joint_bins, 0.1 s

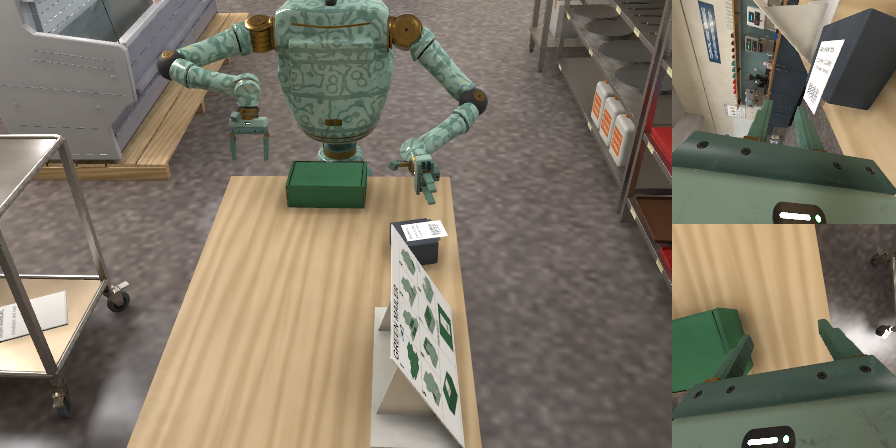R joints 84 62 -91 134 86 -96 105, 415 -236 145, 34 0 -94, 0 -100 0, 91. L joints 37 49 -59 102 -20 -69 28, 603 325 137, 97 24 -9, -9 -2 -100, 32. Torso joints 333. Base. Camera 2196 256 1176, -81 -11 -58, -10 99 -4

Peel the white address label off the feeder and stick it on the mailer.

128 128 128 128 128 128 128 211 128 128 128 128 128 128 128 75 128 130 128 127
